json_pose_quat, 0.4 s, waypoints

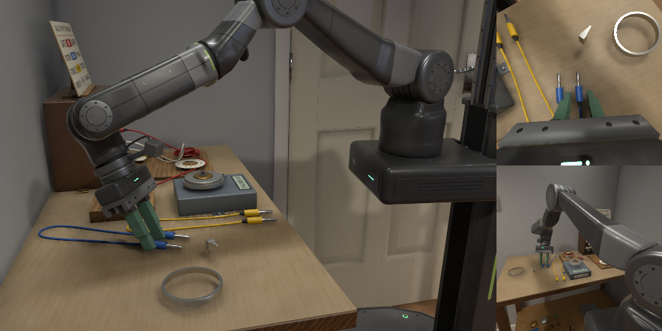R 644 285 19, -39 12 -91, 29 96 0, 30. Base. Camera 529 975 363, -7 -95 -30, -100 8 -1
{"arm": {"position": [0.644, 0.285, 0.019], "rotation": [0.209, -0.142, -0.967, -0.031], "gripper": 0.030}, "base": [0.000, 0.000, 0.000]}

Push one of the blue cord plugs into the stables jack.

{"arm": {"position": [0.643, 0.285, 0.016], "rotation": [0.207, -0.142, -0.968, -0.031], "gripper": 0.000}}
